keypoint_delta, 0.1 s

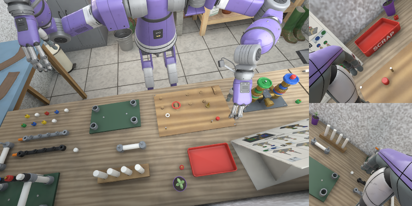R -424 347 442, 0 100 0, 14 0 -99, 96, tips 15 -12 123, 21 106 124, 4 106 125, -13 107 122. L 278 583 321, 0 100 -1, 5 1 100, 68, tips 15 -7 124, 24 -90 126, 6 -90 125, -10 -40 66. Base. Camera 663, -8 85 52, 100 9 0

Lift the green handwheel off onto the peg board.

R500500500 L536465520500500496500500505t500499500i500499500m500501500r500500500 B500500500
